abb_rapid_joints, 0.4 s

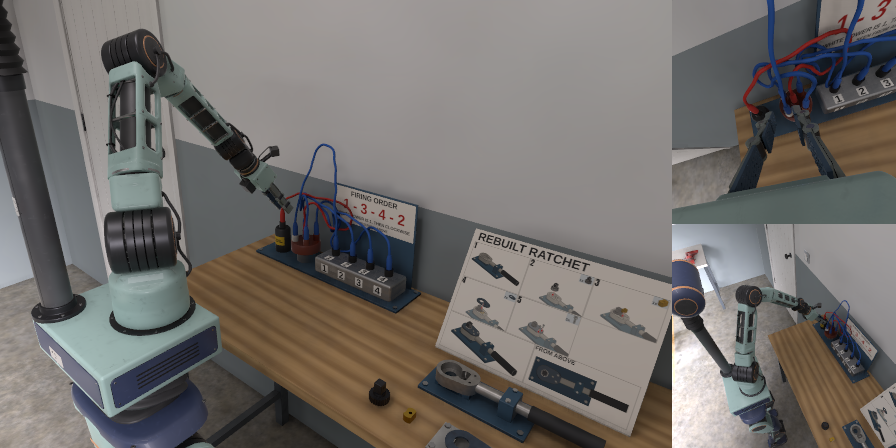R joints -59 35 -33 107 -23 11 62, 603 256 211, 63 -1 -78, -6 -100 -3, 31. Torso joints 451. Base. Camera -338 -742 737, 70 59 -40, 65 -76 1
MoveAbsJ [-58.5,35.2,-32.7,107.0,-23.2,10.7,61.9], vmax, fine, tool0;
g_MoveTo 30.9;
Set_torso [450.9];
Set_base [0.0,0.0,0.0];

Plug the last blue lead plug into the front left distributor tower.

MoveAbsJ [-51.7,19.8,-21.7,107.8,-20.6,25.9,53.6], vmax, fine, tool0;
g_MoveTo 38.3;
Set_base [0.1,0.0,0.0];
